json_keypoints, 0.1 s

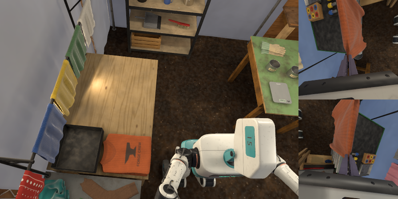R 537 -159 1232, 42 0 -91, 91 0 42, 6. L 538 78 1232, 41 1 -91, -91 0 -41, 6. Base. Camera 260 -501 2304, -45 6 -89, 2 100 6
{"right": {"points": [486.8, -158.6, 1341.1, 525.8, -158.6, 1226.9, 549.0, -158.7, 1237.7]}, "left": {"points": [488.2, 75.9, 1341.4, 526.3, 77.6, 1226.9, 549.6, 77.5, 1237.6]}, "base": [0.0, 0.0, 0.000]}

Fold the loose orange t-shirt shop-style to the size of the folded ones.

{"right": {"points": [485.5, -158.6, 1341.8, 525.4, -158.7, 1228.0, 547.3, -158.7, 1238.2]}, "left": {"points": [486.9, 76.0, 1342.1, 526.0, 77.7, 1228.0, 547.9, 77.6, 1238.0]}, "base": [2.2, 0.0, 0.000]}
